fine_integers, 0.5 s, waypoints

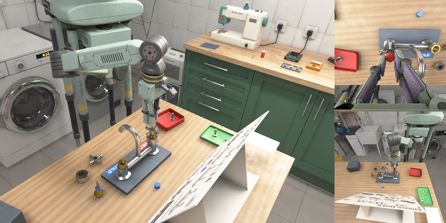R 706 -95 165, 1 -1 -100, 30 -95 1, 18. Base. Camera 1291 -498 681, -65 52 -56, 59 80 6
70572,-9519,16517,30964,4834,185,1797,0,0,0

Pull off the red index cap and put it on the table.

77348,-7053,12517,30950,4739,59,1516,12,32,1
